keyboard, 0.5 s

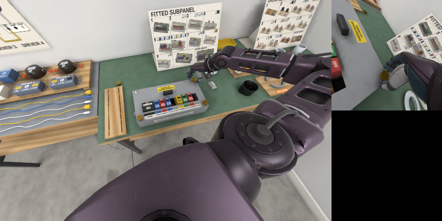R 148 450 431, 0 100 0, -70 0 71, 36, tips 13 15 104, 18 64 105, 3 63 105, -10 64 102, -23 65 92. Base. Camera 1377, 0 88 47, 100 0 0

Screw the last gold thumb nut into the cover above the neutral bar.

> a32 r25 w2 q2 thumb 0 2 0
